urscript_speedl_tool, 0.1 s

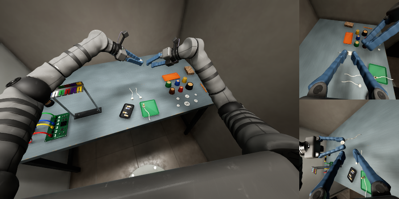R 8 371 575, -73 56 40, 69 63 36, 27. L -63 382 615, 70 63 33, 35 10 -93, 15. Camera 620, 0 78 62, 100 0 0

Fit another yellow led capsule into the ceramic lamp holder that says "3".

speedl(in_tool([-0.210, -0.122, 0.104, 0.15, -0.33, -0.90]), a=5) # right
rq_move(224) # right
speedl(in_tool([-0.065, -0.012, -0.133, 0.09, 0.05, 0.53]), a=5) # left
rq_move(255) # left
